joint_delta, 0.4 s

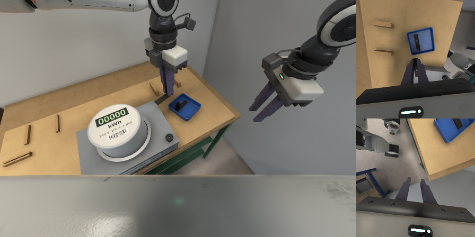R joints 99 64 -89 123 98 -96 -31, 373 -268 141, 1 0 -100, 100 -1 1, 35. L joints 111 14 -108 85 112 -81 21, 475 36 149, -1 0 -100, -70 -71 0, 12. Torso joints 339. Base. Head 0 57. Camera 140 0 474, 54 0 -84, 0 -100 0

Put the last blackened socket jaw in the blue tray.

R500500500500501500500500 L431342486329487527520488 B500500500 E500499
